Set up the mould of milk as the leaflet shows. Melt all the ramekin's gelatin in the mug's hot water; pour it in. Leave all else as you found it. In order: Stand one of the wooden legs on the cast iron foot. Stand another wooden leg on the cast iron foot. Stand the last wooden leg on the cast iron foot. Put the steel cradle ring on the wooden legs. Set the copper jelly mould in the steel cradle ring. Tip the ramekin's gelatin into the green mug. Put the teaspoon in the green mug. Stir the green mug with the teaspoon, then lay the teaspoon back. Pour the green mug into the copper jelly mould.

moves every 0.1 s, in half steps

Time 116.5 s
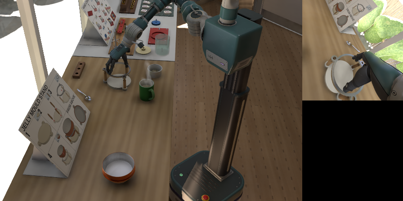C538 R461768656497600502416498445095t513494625i523604625m506604626r490541566l478539559e537680716

Rt504466483i501505498
hold
Ri501506498
Rt505466482
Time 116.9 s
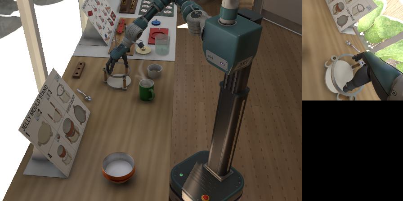C538 R461768656497600502416498445096t514494625i523605625m506604625r490541566l478539559e537680716

Rt504465482i501506497
hold
Rt503465482
Ri501507497
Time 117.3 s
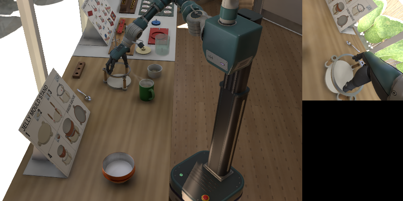C538 R461768656497600502416498445095t514494625i523604625m506604626r490541566l478539559e537680716

R504496499499502501500
R506494497497504500500
R506496497499504499500
R503502497t503466483i501508497
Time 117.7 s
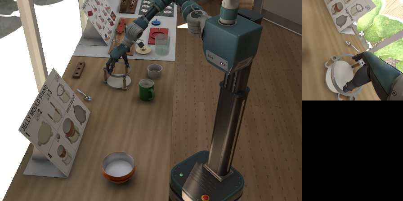C538 R461767656497600501415498447095t514494625i523604625m506604626r490541566l478539559e538680717

R503506497
R503508497
R501506499m498534487
R501506499
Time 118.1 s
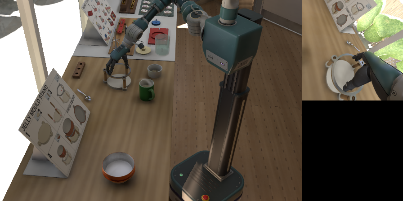C538 R461769656497600501415498447096t514495625i523606624m506605626r490541566l478539559e537680716

R501508499i502507497
R503508497
R503508497
R503508497
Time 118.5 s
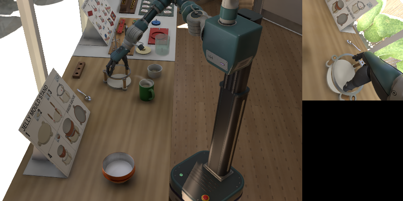C538 R461771656497600501415498447096t514495625i524606624m506606626r490541566l478539559e536681716

R501506499
hold
hold
R503500497
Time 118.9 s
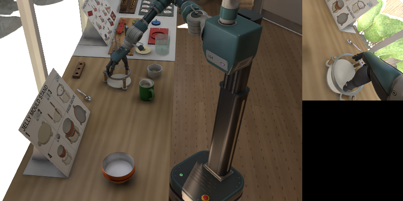C538 R461772656497600501415498447096t514496625i524606624m506606626r490541566l478539559e536681716

Rt502465482
hold
hold
Rt503471487i502505498m498528489
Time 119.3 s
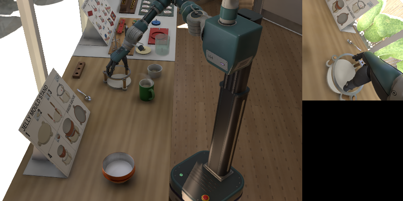C538 R461772656497600501415498447095t513496625i524606624m506606626r490541566l478539559e535681716

Rt502493497i500496501m499503498
Rt502498499m500498499
Rt502500499i500494501m500496500
Rm500494500
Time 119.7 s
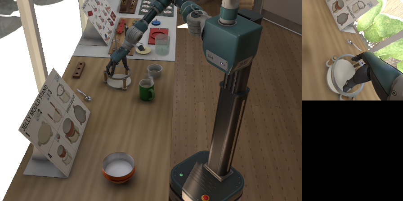C538 R461772656497600501415498447090t515495624i523597627m506602625r490541566l478539559e535681716

Rt501502500
Rt500499500i500503498m500495500
Rt500495499i500504498
Ri500504498
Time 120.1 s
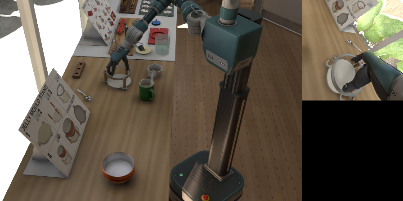C538 R461772656497600501415498447088t515493624i523595627m506596625r490541566l478539559e535681716

Rt500501500i501508498
Rt500519502i500501500m500492500r500500498l501500499
Rt501534501i500491501m500484499r500500497l501500497
Rt502540497i499483502m500481498r500500497
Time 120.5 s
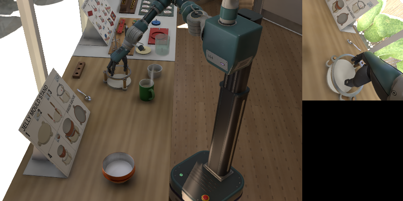C538 R461772656497600501415498447055t516518626i523591628m506584625r490541564l479539557e535681716

Rt500487498i500507498m500508500r500500502l500500502
Ri501509497l500500503
Rt499484499i501499498m500503501r500500502l500500502
Rt500495499i500495499m500499500
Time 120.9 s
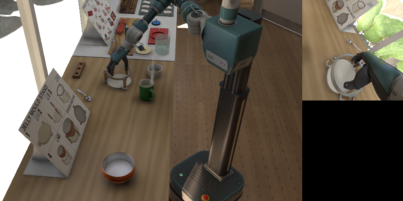C538 R461772656497600501415498447071t515505625i524591626m506590625r490541566l479539560e536681716

Rt500494499i500502499m500504500
hold
hold
Ri500502500
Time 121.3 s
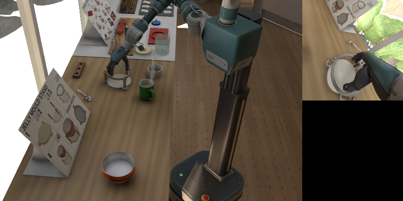C538 R461772656497600501415498447083t515498624i524596625m506596625r490541566l479539560e536681716

hold
hold
hold
R503500497
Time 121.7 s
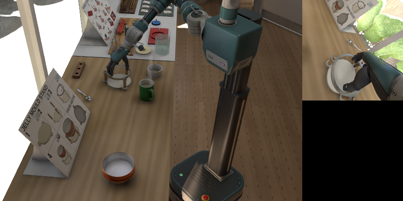C538 R461772656497600501415498447084t515497624i524597625m506596625r490541566l479539560e536681716

hold
hold
R501496496
R503478497
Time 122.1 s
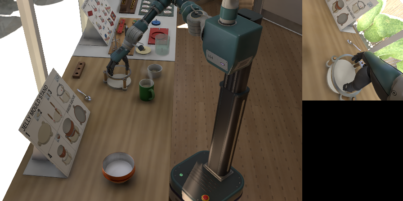C538 R461771656497600501415498447084t515497624i524597625m506596625r490541566l479539560e536681716

R501458493
R495450466499500507500
R487456435498500516500e492530500
R478474409497498523500
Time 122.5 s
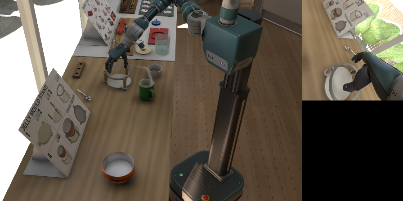C538 R459762647490600500416492447084t515497624i524597625m506596625r490540566l479539560e536682716

R474488396497498525500
R474496388496498524500
R477498388494498523500
R480500388494496520500
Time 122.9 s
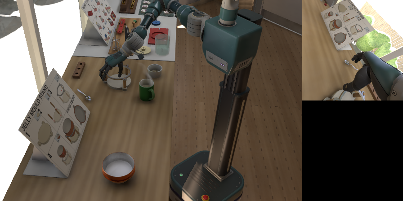C538 R453762625474597497419477446084t515497624i524597625m506596625r490540566l479539560e522690711

R484500390494496517500
R487500390491498514500
R488500391490498510500
R493500390490496507500e417500419
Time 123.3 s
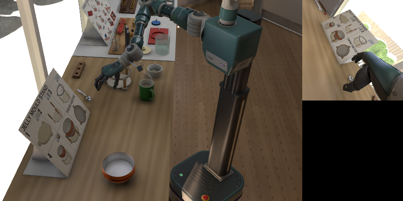C538 R449762602466594491423467446084t515497624i524597625m506596625r490540566l479539560e503692697

R495500390490496507500e423498413
R498500390490496504500e432500410
R501500390490496501500e440506407
R507500390492496500500e449508410
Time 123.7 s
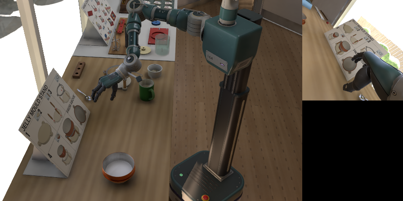C538 R449762579465592484425462446084t515497624i524597625m506596625r490540566l479539560e488692678

R510498390492498500500e454508405
R512498390492498500500e461510406
R517498388492496497500e468510405
R521498390494496494500e475512406
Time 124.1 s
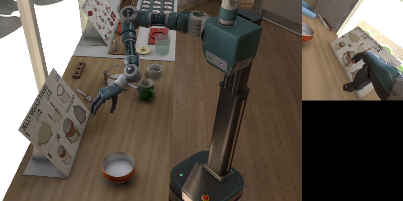C538 R451762556466592478426460447084t515497624i524597625m506596625r490540566l479539560e480693658

R522498391496496493500e481508404
R527498393497496494500e487508404
R529498393499496493500e493504401
R532498393502496490500e498500398
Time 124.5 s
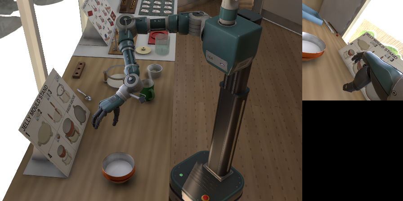C538 R456762534472593476425463445084t515497624i524597625m506596625r490540566l479539560e477695638

R535496393503496489500e504498398
R538496393504496487500e511496394
R541498393509496486500
R541496393514496483500
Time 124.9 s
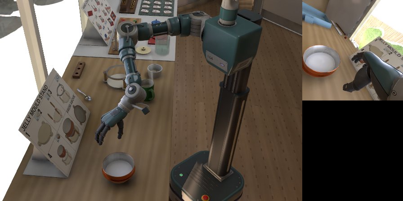C538 R464762512482596480423474442084t515497624i524597625m506596625r490540566l479539560e479694616

R543498396520496480500
R542500400524498479500e548490380
R541506407526498480500
R532512430520498486500
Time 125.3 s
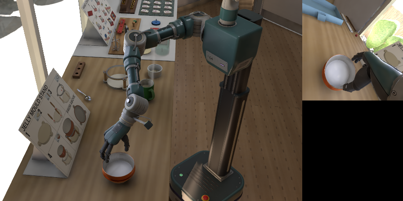C538 R472763492497600497422495437084t515497624i524597625m506596625r490540566l479539560e488692593

R524518456513498490500
R511512483
R504504496
hold
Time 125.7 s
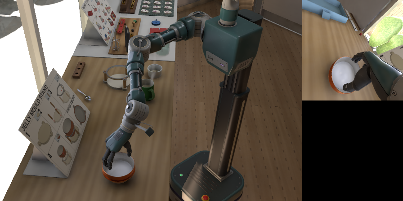C538 R474765488500600500422500437084t515497624i524597625m506596625r490540566l479539560e493695585

hold
hold
hold
hold
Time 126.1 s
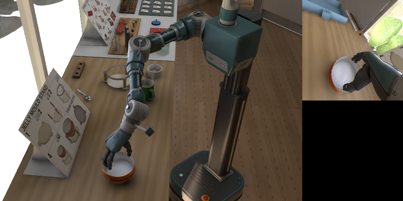C538 R474765488500600500422500437084t515497624i524597625m506596625r490540566l479539560e493695585

R503498503
hold
hold
hold
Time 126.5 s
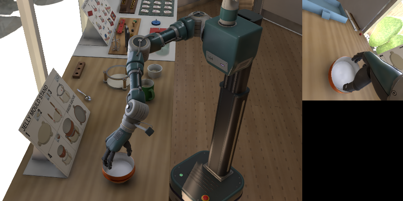C538 R474765489500600500422500437084t515497624i524597625m506596625r490540566l479539560e493695586

hold
Rt500496500i500505499m500503500r500500501
Rt499485496i499517493m500512496r499501515l500499506
Rt499475490i498522489m499521491r496524541l499506528
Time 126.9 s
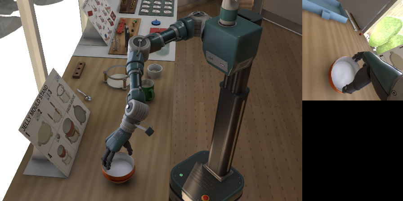C538 R474765489500600500422500437096t515487622i523608621m506604623r490540576l479538564e493695586

Rt501474486i498526484m498528485r495564544l495539544
Rt500481486m498519489r497580522l491580521
Rt499492492i499510493m499512492r500559499l491574497
Rt500497495r503525493l496541482
